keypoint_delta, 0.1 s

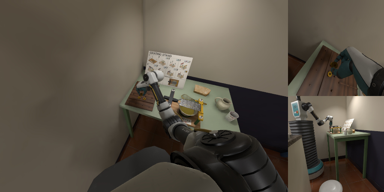R -21 571 526, 0 100 0, -92 0 40, 10, tips 15 29 124, 15 64 125, 6 45 63, -10 43 56, -22 42 51. Base. Head -26 49. Camera 1548, 0 75 66, 100 0 0

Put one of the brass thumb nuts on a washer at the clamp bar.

R501500500491500504509500496t500510498i501491497m500500500r500500500l501500500 B522492461
